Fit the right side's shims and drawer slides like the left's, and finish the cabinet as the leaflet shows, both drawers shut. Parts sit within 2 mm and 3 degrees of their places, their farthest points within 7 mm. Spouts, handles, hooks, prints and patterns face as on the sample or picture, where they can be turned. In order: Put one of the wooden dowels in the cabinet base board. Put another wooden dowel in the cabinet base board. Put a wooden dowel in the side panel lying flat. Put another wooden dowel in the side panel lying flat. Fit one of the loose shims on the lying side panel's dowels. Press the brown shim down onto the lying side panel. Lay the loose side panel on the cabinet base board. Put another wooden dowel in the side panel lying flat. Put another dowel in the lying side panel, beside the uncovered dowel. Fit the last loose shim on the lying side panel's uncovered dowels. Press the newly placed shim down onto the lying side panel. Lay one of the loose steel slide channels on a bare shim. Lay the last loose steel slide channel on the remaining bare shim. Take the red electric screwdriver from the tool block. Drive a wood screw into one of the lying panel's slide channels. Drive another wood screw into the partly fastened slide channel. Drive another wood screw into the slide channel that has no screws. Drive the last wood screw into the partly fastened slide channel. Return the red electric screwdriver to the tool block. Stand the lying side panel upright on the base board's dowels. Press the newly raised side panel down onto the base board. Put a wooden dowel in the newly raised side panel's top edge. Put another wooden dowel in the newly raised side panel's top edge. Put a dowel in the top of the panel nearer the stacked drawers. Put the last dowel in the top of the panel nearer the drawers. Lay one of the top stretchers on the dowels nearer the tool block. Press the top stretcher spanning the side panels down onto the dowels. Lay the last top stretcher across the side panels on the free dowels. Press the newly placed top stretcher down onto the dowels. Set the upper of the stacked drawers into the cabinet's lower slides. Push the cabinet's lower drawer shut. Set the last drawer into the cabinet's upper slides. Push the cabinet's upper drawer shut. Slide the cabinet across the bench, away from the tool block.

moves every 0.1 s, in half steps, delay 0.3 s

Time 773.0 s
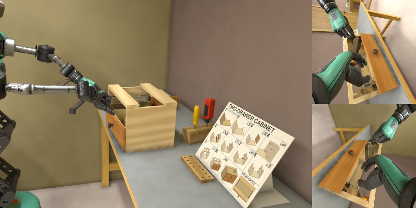C516 R451602583572564527465500594034t515522624i524572625m506571626r490540566l479539559e350564519 L426606633553575539441500581034t515478624i523429626m506428625r490460566l478462559e337559701

R500442500 L481420472485468514500
R500466500 L481420472484468512500
L482422473486470511500e511448457
L485434476489474508500e505438464
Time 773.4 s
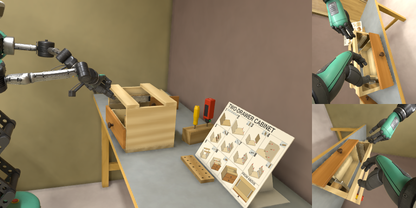C516 R451585583572564527465500594034t515522624i524572625m506571626r490540566l479539559e351559519 L421590626536584541425500566034t515478624i523429626m506428625r490460566l478462559e340552694

L488446481490480507500e501444472
L492468489494488505500e500468483
Le498486497
hold
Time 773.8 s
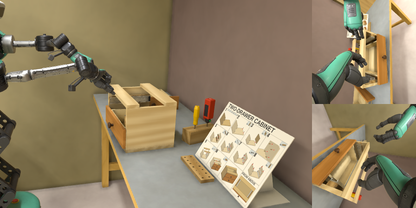C516 R451582583572564527465500594034t515522624i524572625m506571626r490540566l479539559e351559519 L417575621522590538413500549034t515478624i523429626m506428625r490460566l478462559e341542687

hold
hold
hold
B501500501
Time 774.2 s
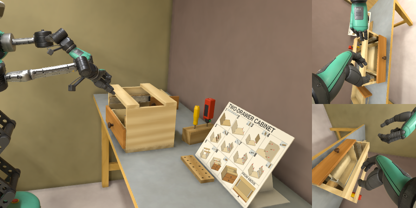C516 R451582583572564527465500594034t515522624i524572625m506571626r490540566l479539559e351559519 L416573620519591537411500546034t515478624i523429626m506428625r490460566l478462559e341540686

B504498505
B508497511
B513495517
B517493523
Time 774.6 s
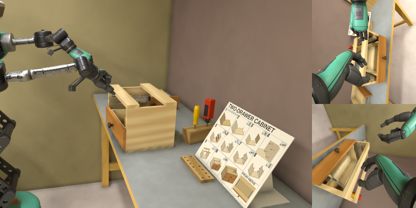C516 R452582583572564527465500594034t515522624i524572625m506571626r490540566l479539559e352559519 L416573621519591537411500546034t515478624i523429626m506428625r490460566l478462559e341540686

B522491528
B526490534
B529489538
B532488543
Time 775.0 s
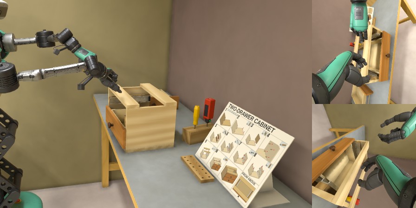C516 R461582594570564532459500591034t515522624i524572625m506571626r490540566l479539559e366559523 L423573629517591538408500540034t515478624i523429626m506428625r490460566l478462559e345540689

B535488546
B538487550
B540486552
B542485555
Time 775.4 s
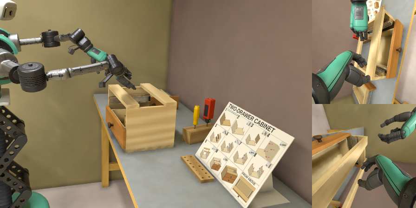C516 R479582618565564541447500585034t515522624i524572625m506571626r490540566l479539559e391559534 L437573648511591540404500527034t515478624i523429626m506428625r490460566l478462559e350540696

B543484556
B544484558
B544484558
B544485557
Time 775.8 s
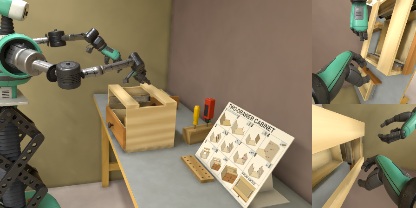C516 R496582650557564551434500575034t515522624i524572625m506571626r490540566l479539559e421559552 L450573672505591542401500511034t515478624i523429626m506428625r490460566l478462559e356540706

B543485556
L498498501 B542485555
B540486553
B538486549
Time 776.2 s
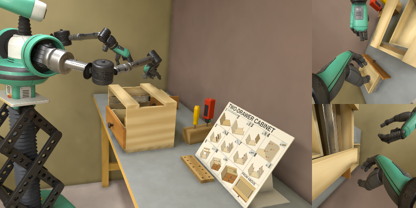C516 R508583685548564559423500563034t515522624i524572625m506571626r490540566l479539559e450559576 L459573699498591542400500495034t515478624i523429626m506428625r490460566l478462559e360540717

B535487546
B532488542
B529490538
B525491533
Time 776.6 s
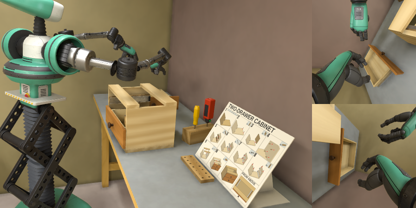C516 R513583713540564565415500553034t515522624i524572625m506571626r490540566l479539559e472559601 L462573721492591541402500482034t515478624i523429626m506428625r490460566l478462559e363540727

B521492528
B517493522
B513495517
B508497511
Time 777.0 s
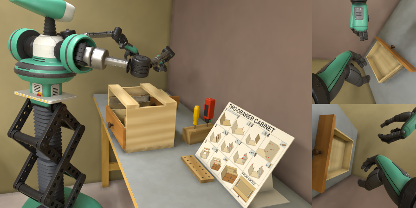C516 R514583735534565568410500544034t515522624i524572625m506571626r490540566l479539559e485559620 L463573738488591540404500473034t515478624i523429626m506428625r490460566l478462559e363540735

hold
hold
hold
R500500500497508502500 L498520497e497500502
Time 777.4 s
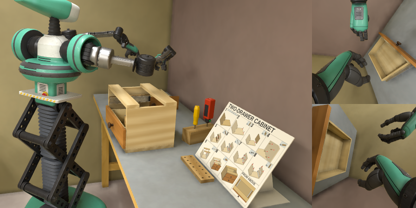C516 R515583743531565570409500541034t515522624i524572625m506571626r490540566l479539559e489559627 L463573744487591540405500469034t515478624i523429626m506428625r490460566l478462559e363540737

R503508508492516503500 L500546500e498510504
R504512512489522506500 L500568503e493526508
R502514513488526507500 L500582500e499538506
R502510513487530510500 L499590498e498540504
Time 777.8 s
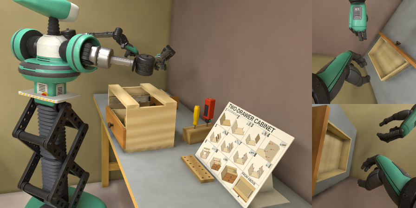C516 R515583742534566566411500546034t515522624i524572625m506571626r490540566l479539559e489559627 L462577743487591540405500469034t515478624i523429626m506428625r490460566l478462559e363540738

R501512512487532510500 L498594497e495542504
R503512510487532510500 L498596497
R504516512487532512500 L498598497e500558497
R507514512488534514500 L499594498e498572494
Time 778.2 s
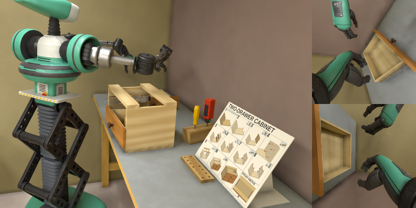C516 R516586745542574552423500563034t515522624i524572625m506571626r490540566l479539559e489557629 L463595744487591540405500469034t515478624i523429626m506428625r490460566l478462559e363548739

R505516514488534514500 L499588498502500499500e496570491
R507514512490532513500 L499572498e494560489
R505514514491532514500 L499554498e496550488
R508514511491532514500 L500532500
